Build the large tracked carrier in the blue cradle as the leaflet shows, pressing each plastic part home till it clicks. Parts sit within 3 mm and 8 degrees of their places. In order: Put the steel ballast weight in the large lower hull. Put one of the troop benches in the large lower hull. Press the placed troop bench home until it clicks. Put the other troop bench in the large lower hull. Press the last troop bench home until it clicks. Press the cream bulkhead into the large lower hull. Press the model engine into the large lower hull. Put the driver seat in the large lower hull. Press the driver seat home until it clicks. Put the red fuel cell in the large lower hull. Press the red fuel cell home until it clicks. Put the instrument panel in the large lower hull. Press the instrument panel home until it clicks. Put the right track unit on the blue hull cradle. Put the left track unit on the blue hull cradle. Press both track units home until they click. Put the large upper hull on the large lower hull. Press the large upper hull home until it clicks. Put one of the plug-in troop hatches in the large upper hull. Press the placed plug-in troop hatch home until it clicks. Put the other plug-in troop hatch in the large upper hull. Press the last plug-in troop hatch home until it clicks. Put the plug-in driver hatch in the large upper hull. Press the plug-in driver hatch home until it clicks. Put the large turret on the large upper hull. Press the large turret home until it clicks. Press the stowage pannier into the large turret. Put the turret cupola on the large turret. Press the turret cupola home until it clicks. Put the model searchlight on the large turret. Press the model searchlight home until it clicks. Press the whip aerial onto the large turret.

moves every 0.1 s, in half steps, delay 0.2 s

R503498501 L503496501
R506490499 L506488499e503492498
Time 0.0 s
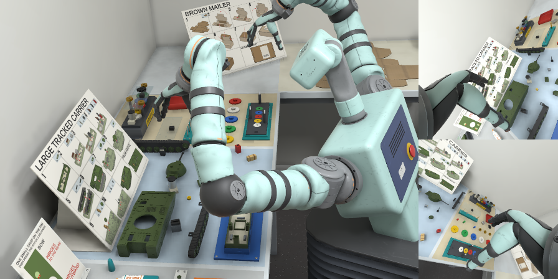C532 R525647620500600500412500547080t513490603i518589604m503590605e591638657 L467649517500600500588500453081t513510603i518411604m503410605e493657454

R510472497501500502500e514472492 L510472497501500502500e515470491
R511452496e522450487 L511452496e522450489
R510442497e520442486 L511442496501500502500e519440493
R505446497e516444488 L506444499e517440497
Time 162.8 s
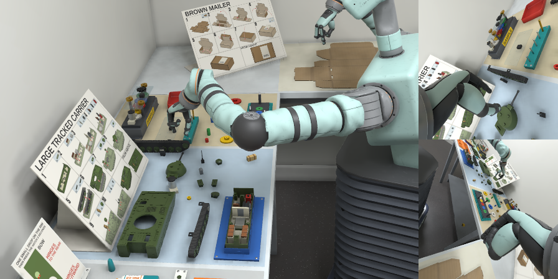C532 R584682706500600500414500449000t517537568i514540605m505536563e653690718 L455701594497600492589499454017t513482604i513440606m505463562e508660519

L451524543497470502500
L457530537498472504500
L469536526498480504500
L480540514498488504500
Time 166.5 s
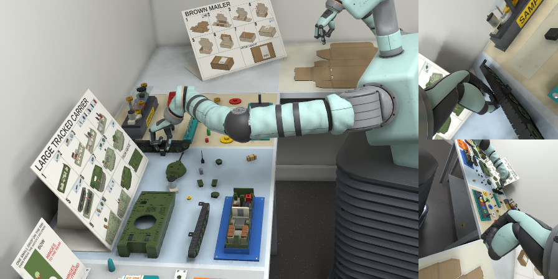C532 R584682706500600500414500449000t517537568i514540605m505536563e653690718 L438724608498599488599500487007t513475605i513448606m505463562e504673548

L502498496t501492498i501508497m500500498
Lt501491497i501508496m500500497
Lt501489497i501509497
Lm500500497
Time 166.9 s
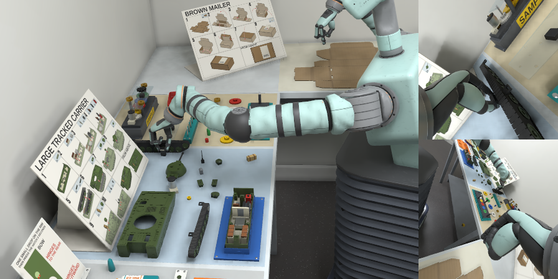C532 R584682706500600500414500449000t517537568i514540605m505536563e653690718 L438724608498599488599500487006t513475605i513451606m505463562e504673548

Lt501491498
hold
Lm500500497
L501494497
L501484497
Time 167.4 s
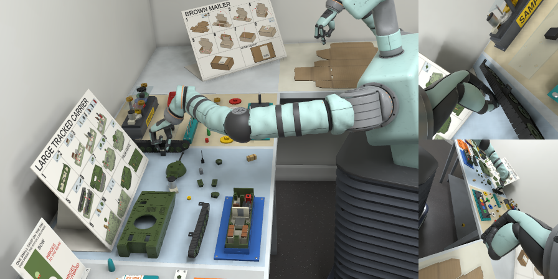C532 R584682706500600500414500449000t517537568i514540605m505536563e653690718 L438724608498599488599500487005t513474605i513451606m505463558e504673548

L502470499m500500498
L503450498e496474505
L502436496
L502432499m500499498
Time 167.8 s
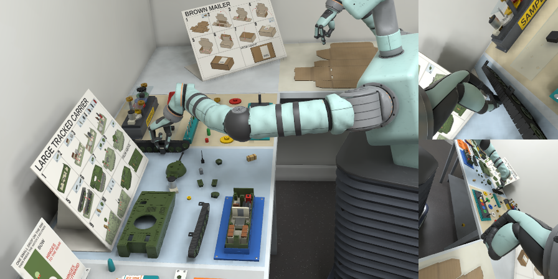C532 R584682706500600500414500449000t517537568i514540605m505536563e653690718 L438721608498599488599500487005t513475605i513451606m505463555e504672548

L501436497
L502450496
L503466498
L502480499
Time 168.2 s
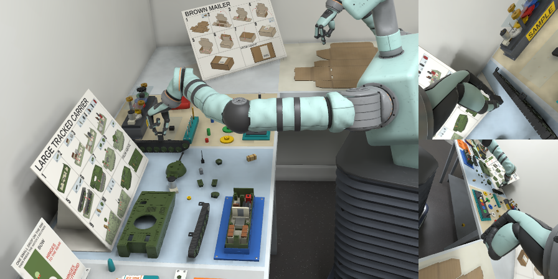C532 R584682706500600500414500449000t517537568i514540605m505536563e653690718 L438708608498599488599500487005t513475605i513451606m505462553e504665547

L501492497
hold
hold
B499500501
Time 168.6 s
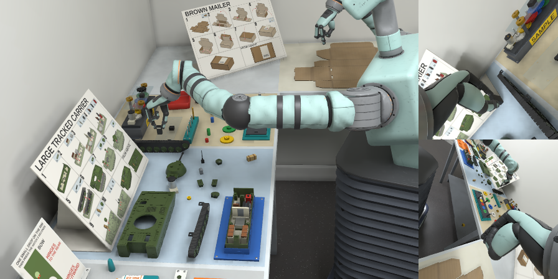C532 R584682706500600500414500449000t517537568i514540605m505536563e653690718 L438703608498599488599500487006t513475605i513451606m505462553e504663548

B495502509
B487505525
B477509541
B469511554
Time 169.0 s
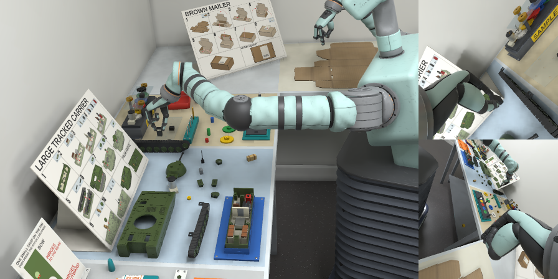C532 R583682705500600499414499448000t517537568i514540605m505536563e653690718 L438704606499599488599500488006t513475605i513451606m505462553e505663546

B465513562
B464513565
B465512562
B469511555
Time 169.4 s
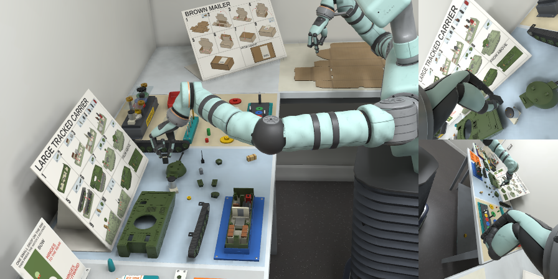C532 R574681683500600500425500434000t517537568i514540605m505536563e641690710 L448703559500599488600500506006t513474605i513451606m505462553e521663516

B477509543
B486505526
hold
hold
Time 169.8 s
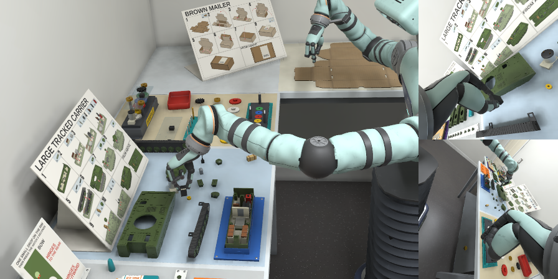C532 R569681664500600500436500423000t517537568i514540605m505536563e629690700 L463703522502599489598500521006t513474605i513451606m505462553e544663490

hold
hold
L509492495500498500500
L507494496
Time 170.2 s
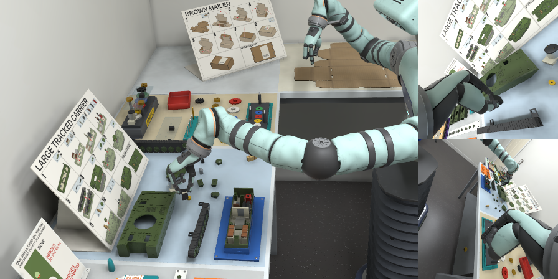C532 R567682664500600499436500423000t517537568i514540605m505536563e628690699 L463704522503599488598500521006t513474605i513451606m505462553e546663488

hold
hold
hold
hold
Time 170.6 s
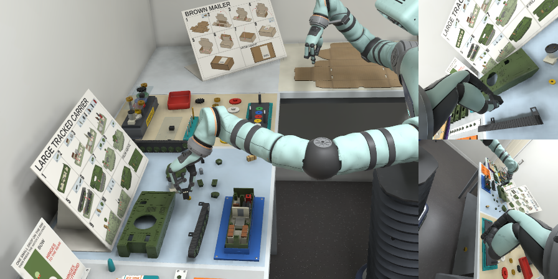C532 R568682664500600500436500423000t517537568i514540605m505536563e628690699 L464703522503599488597500522006t513474605i513451606m505462553e546663488

hold
hold
hold
hold
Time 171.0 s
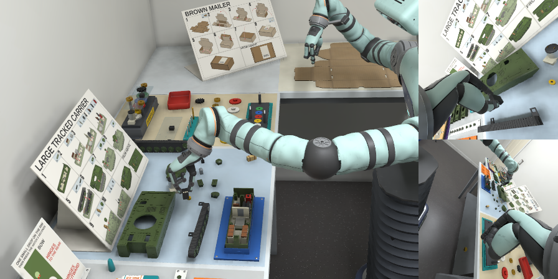C532 R568682664500600500436500423000t517537568i514540605m505536563e628690699 L463704522503599488597500522006t513474605i513451606m505462553e546663488

hold
L515498502500504500500
L533496508500508500500
L549496513500514500500
L564496518500518500500
L577498524502522499500
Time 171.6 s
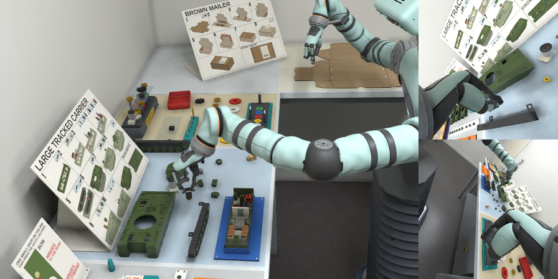C532 R568682664500600500436500423000t517537568i514540605m505536563e628690699 L466704523503599488598500519006t513474605i513451606m505462553e547663485

L585498526502526499500
L584498524500526500500
L579502523502522499500
L565506520501518497500
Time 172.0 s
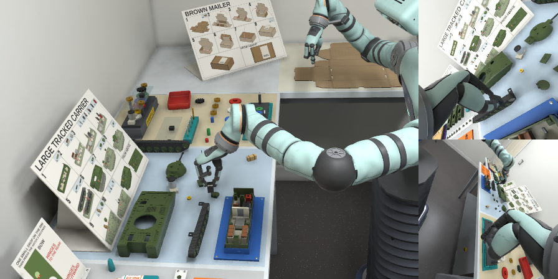C532 R568682664500600500436500423000t517537568i514540605m505536563e628690699 L482704529500599488600501503006t513474605i513451606m505462553e552662474

L550510514501514497500
L528516509
L511518503500504500500
L504514500500502500500
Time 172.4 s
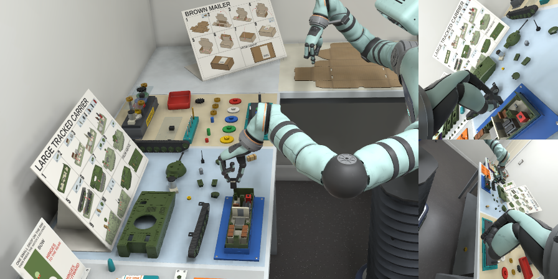C532 R568682664500600500436500423000t517537568i514540605m505536563e628690699 L496705533498599488599501488006t513474605i513451606m505462553e555662469

L503506498
hold
hold
hold
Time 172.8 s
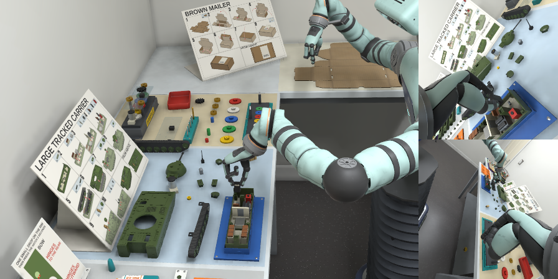C532 R568682664500600500436500423000t517537568i514540605m505536563e628690699 L497709534498599488599500487006t513474605i513451606m505462553e555664468

hold
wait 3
L498506497501500497500
L496514493502500496500
L497524495
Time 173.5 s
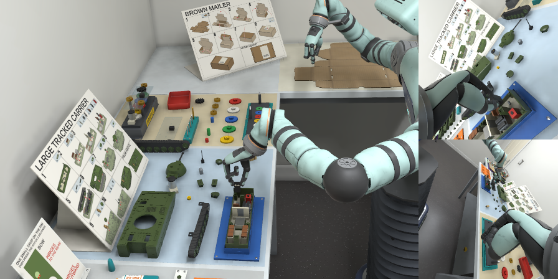C532 R568682664500600500436500423000t517537568i514540605m505536563e628690699 L498709534498599488599500487006t513474605i513451606m505462553e555664468

L501532497
L503528498
L504520500
hold
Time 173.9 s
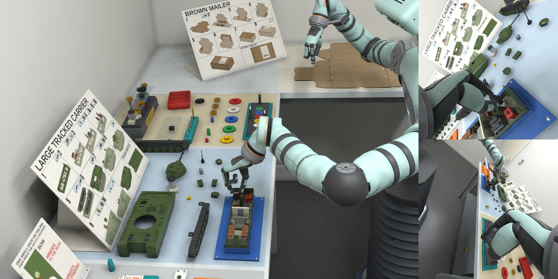C532 R568682664500600500436500423000t517537568i514540605m505536563e628690699 L497715533500599489599499487006t513474605i513451606m505462553e556667468

L502500499
hold
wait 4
L502500499497498499500
L502502499
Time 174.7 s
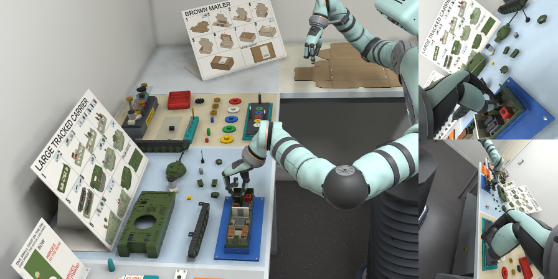C532 R568682664500600500436500423000t517537568i514540605m505536563e628690699 L497717533500599489599499487006t513474605i513451606m505462553e556669468

L502502499497498499500
L502504499
L502502499
L502500499
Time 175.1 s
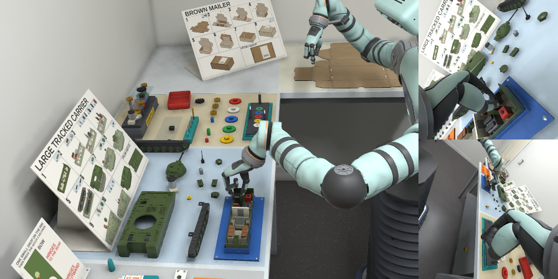C532 R568682664500600500436500423000t517537568i514540605m505536563e628690699 L497718533501599487599498488006t513474605i513451606m505462553e555669469

L502500499t500490497
hold
hold
hold
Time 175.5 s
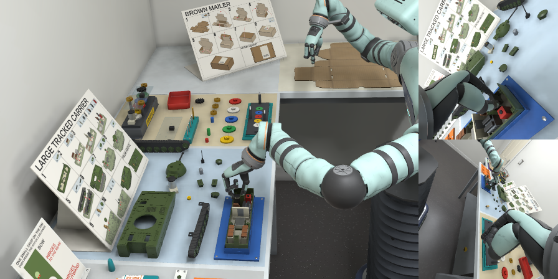C532 R568682664500600500436500423000t517537568i514540605m505536563e628690699 L497719533501599487599498488005t513474605i513451606m505462553e555669469

hold
hold
L502496499t501493498i501507498
Lt500498499i500502499
Lt500501500i500499500
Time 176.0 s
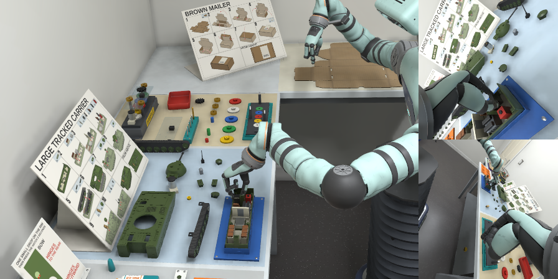C532 R568682664500600500436500423000t517537568i514540605m505536563e628690699 L497719533501599487599498488005t513474604i513450606m505462553e555669469

Lt500501500i500499500
Lt500502500i500498500
Lt500502500i500498500
Lt500505500i499494500m500500501
Lt500504500m500499503
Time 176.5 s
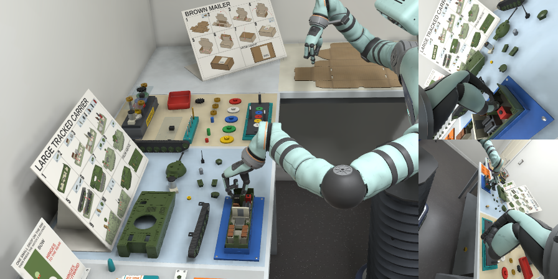C532 R568682664500600500436500423000t517537568i514540605m505536563e628690699 L497719533501599487599498488008t513476605i513449606m505462553e555669469

Li500496500m500500504
Lm500501506
Lm500501504
Lm500500503
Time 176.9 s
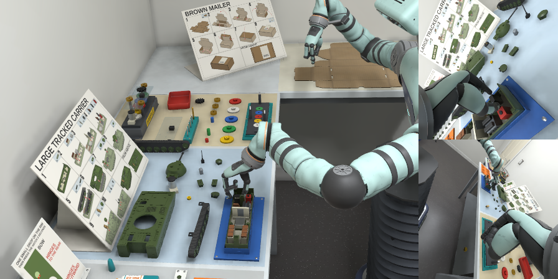C532 R568682664500600500436500423000t517537568i514540605m505536563e628690699 L497719533501599487599498488014t513479604i512443606m505462555e555669469

Lt500503500m500500502
hold
Lm500500502
L503494498t500504501
L503486498m500500501
L503474498
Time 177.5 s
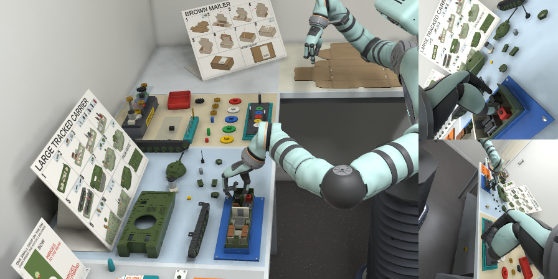C532 R568682664500600500436500423000t517537568i514540605m505536563e628690699 L497719533501599487599498488014t513479604i513442606m505463561e555669469

L503470498m500501501
L502472499t500499500
L502482499t500497500
L501492497t500496500
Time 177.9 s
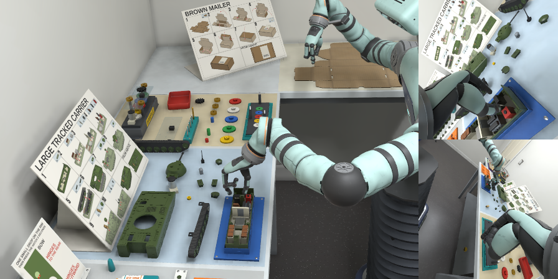C532 R568682664500600500436500423000t517537568i514540605m505536563e628690699 L497715533501599487599498488017t513482605i513442606m505463562e555667469

hold
hold
hold
Lt513494500i500494500m500500502
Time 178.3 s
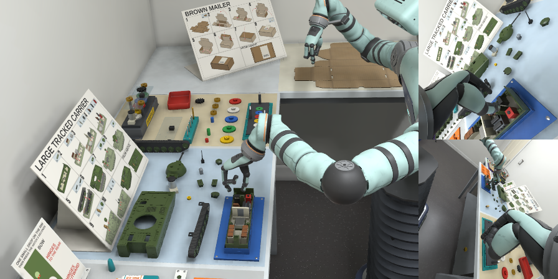C532 R568682664500600500436500423000t517537568i514540605m505536563e628690699 L497713533501599487599498488013t513479605i513442606m505464562e555666469

Lt533479493i500471497m498490527
Lt542463480i502452487m496453543
Lt530452467i507450480m498417525
Lt503451462i508467481m500417496
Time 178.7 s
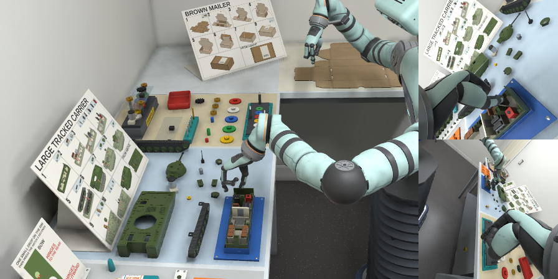C532 R568682664500600500436500423000t517537568i514540605m505536563e628690699 L497713533501599487599498488012t535468603i513426605m505462579e555666469

Lt492467473i507483487m502449480
Lt493485487i504496496m501489492
Lt497498499i499505505m500504503
Lt497511508i493532520m500537516
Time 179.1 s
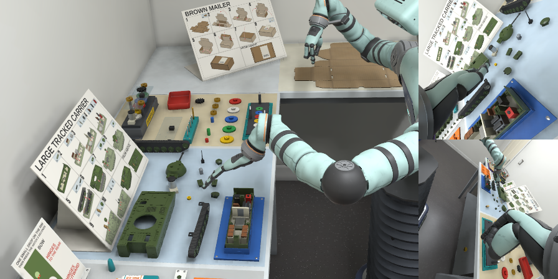C532 R568682664500600500436500423000t517537568i514540605m505536563e628690699 L497713533501599487599498488025t552416564i521383585m503374589e555666469

Lt490524511i492560522m500573501
Lt480534507i496568512m502578470
Lt472537496i499546502m502550461
Lt479526496i501520497
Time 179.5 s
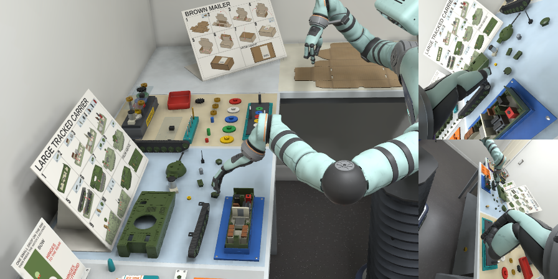C532 R568682664500600500436500423000t517537568i514540605m505536563e628690699 L497713533501599487599498488000t543430573i514423607m503431603e555666469

Lt489514496i500505499
Lt494506498i501504499m500501494
hold
L502502496507500500500t498501499
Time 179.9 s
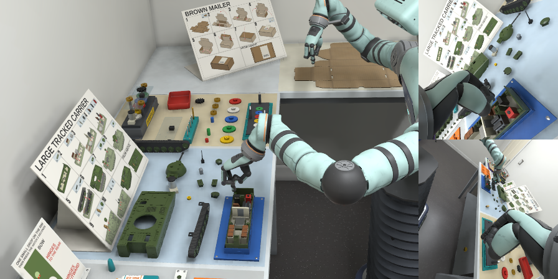C532 R568682664500600500436500423000t517537568i514540605m505536563e628690699 L497713533501599487599498488000t521460570i514456606m505463566e555666469

L503506493514500501500t499501499i500502499
L503508493517500501500t499501499
L503508493516500500500
L502508496510500501500i500501500
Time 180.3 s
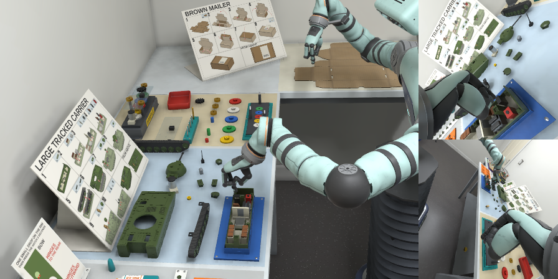C532 R568682664500600500436500423000t517537568i514540605m505536563e628690699 L497714532500600494599499488000t518462568i515460605m505463563e556667467

L502508499i500500501e502502499
L502510499
L503510498
L502514496
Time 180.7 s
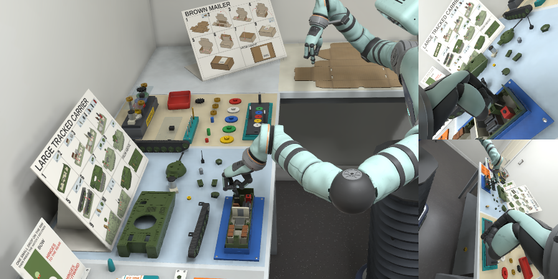C532 R568681664500600500436500423000t517537568i514540605m505536563e628690699 L497717532500600500599500488000t518463568i515460604m505464563e558669464

L501518497
L503522498
L503524498
L503526498
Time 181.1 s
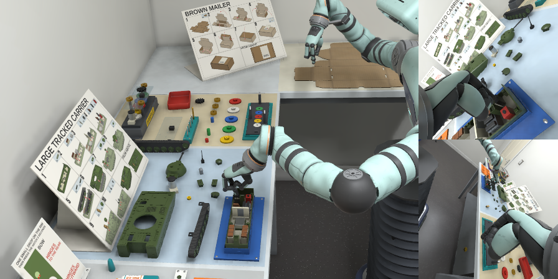C532 R568682664500600500436499423000t517537568i514540605m505536563e628690699 L497717532499600500599501488000t518463567i515462604m505464563e558669464

hold
hold
L505512497i499496501
L506500499
L503490498
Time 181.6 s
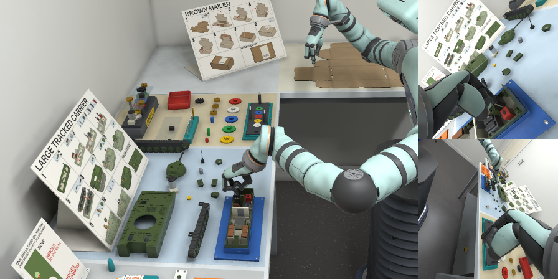C532 R568682664500600500436499423000t517537568i514540605m505536563e628690699 L497717532499600500599502488000t518463567i515463604m505464563e558669464

L503484498
L506476499i500498501
L506474499i500499500
L502484499i500498501
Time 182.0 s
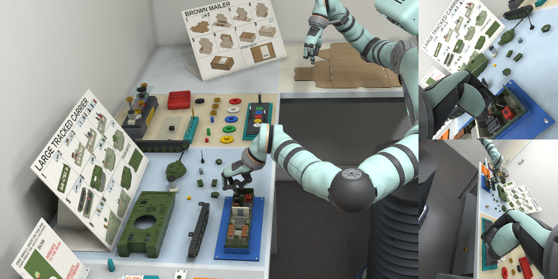C532 R568682664500600500436500423000t517537568i514540605m505536563e628690699 L497716532500600500599500488000t518463567i515461604m505464563e558668464

hold
hold
hold
hold
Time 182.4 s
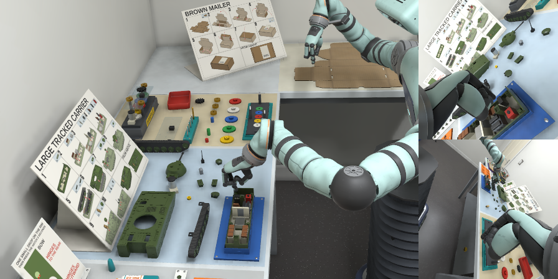C532 R568682664500600500436500423000t517537568i514540605m505536563e628690699 L497713532500600500599500488000t518463567i515459605m505464563e558667464

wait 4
L502486499
L502474499
L502472499
L502476499
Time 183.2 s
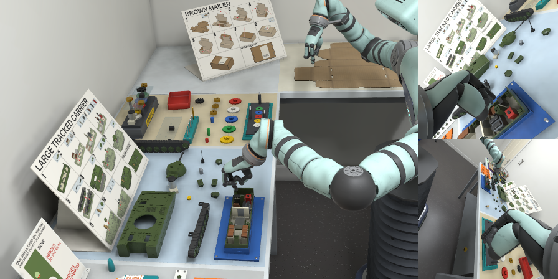C532 R568682664500600500436500423000t517537568i514540605m505536563e628690699 L497712532500600500599500488000t518463567i515459605m505464563e558666464

L502484499
hold
hold
hold
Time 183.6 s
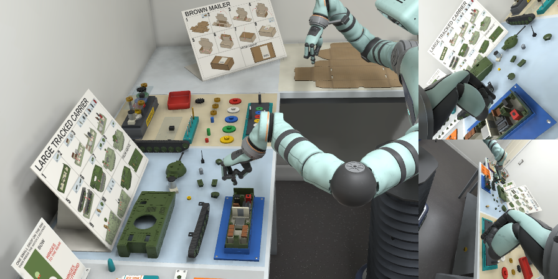C532 R568682664500600500436500423000t517537568i514540605m505536563e628690699 L497708532500600500599500488000t518463567i515459605m505464563e558664464

hold
Lt500500502i499498501
Lt499502515i499486503m500499510
Lt497516532i500469503m499490527
Lt496536534i502462501m498465540
Lt496544521i504464496m499454532
Lt498532507m500458515
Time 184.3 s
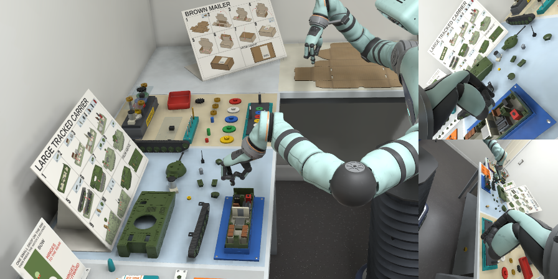C532 R568682664500600500436500423000t517537568i514540605m505536563e628690699 L497708532500600500599500488000t517465583i514447608m505463574e558664464

Lt499518499m500475502
Lt500507498
hold
hold
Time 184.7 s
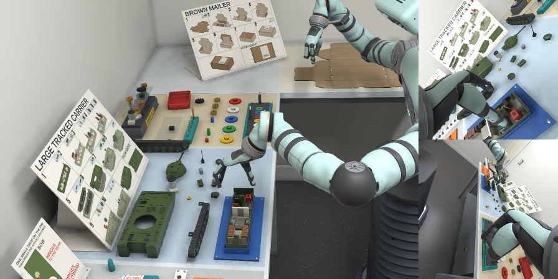C532 R568682664500600500436500423000t517537568i514540605m505536563e628690699 L497708532500600500599500488079t513507604i517415606m504415606e558664464

L501496497t500499500i500498499m500501500
L493496488t500489501i500504500m500507500
L481498476500502500500t500484501i500509500m500512500
L467498464t500485501m500512500
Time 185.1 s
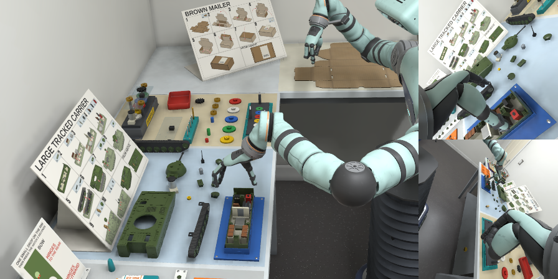C532 R568682664500600500436500423000t517537568i514540605m505536563e628690699 L497708532500600500599500488081t513510603i517415606m503411605e558664464

L455498452500504500500t500487500i500504498m500512500
L445496442t500486500i500506499m500512500
L438498435500504500500t500488500i500510500m500512500
L439500436501504502500t500495500i500512500m500512500
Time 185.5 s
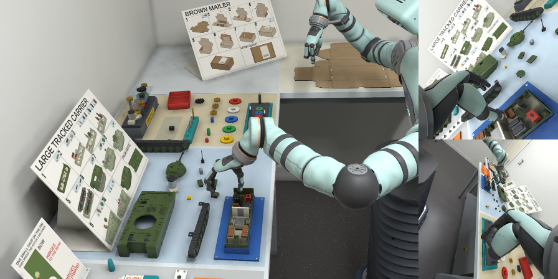C532 R568682664500600500436500423000t517537568i514540605m505536563e628690699 L491708526500600500599500487058t513495604i517424606m503423605e560665463

L445504442501504502500t500497500i500511500m500505500
L458512453t500498500i500505500m500504500
L472520468t500497499i500503499
L485522483t502479495i500513497m500509498
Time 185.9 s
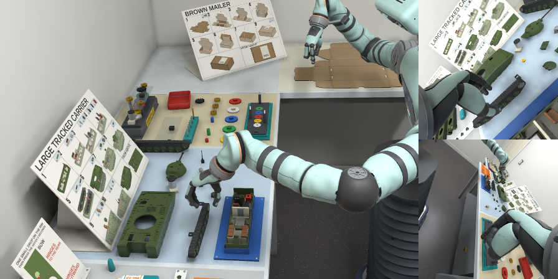C532 R568682664500600500436500423000t517537568i514540605m505536563e628690699 L478708513501600500599499484034t513483604i517435606m503438605e559667463

L497520495t500496499i500504499m500502499
L503514501t502482495i500513497m500507498
L503506501500502500500t499510502i500494501m500496501
hold
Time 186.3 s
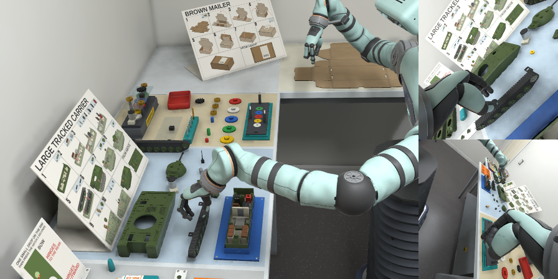C532 R568682664500600500436500423000t517537568i514540605m505536563e628690699 L472713507501600500599499483016t513473603i517445604m503443604e558670464

L503498501
hold
hold
hold
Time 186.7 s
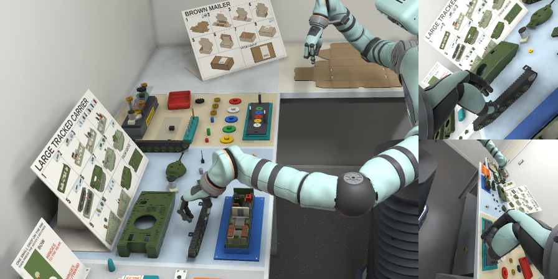C532 R568682664500600500436500423000t517537568i514540605m505536563e628690699 L472715507501600500598499482025t513479604i517441605m503441605e558670464

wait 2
L502510496
L501522495
L502522496
L503518498
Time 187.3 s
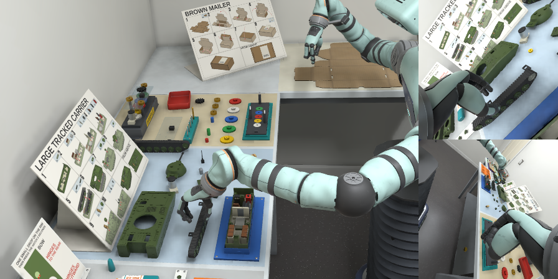C532 R568682664500600500436500423000t517537568i514540605m505536563e628690699 L472715507501600500598499482028t513481604i517441605m503440605e559671464

L502512499
L502506499
L502502499
hold
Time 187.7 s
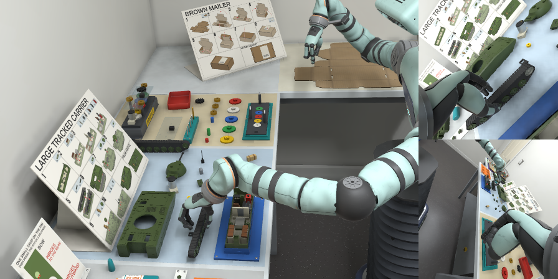C532 R568682664500600500436500423000t517537568i514540605m505536563e628690699 L472721506501600500598499482028t513481604i517441605m503440605e559673464

hold
Lt500498500i500501500m500502500
Lt500495500i500503500m500505500
hold
Lt500496500i500503500m500505500
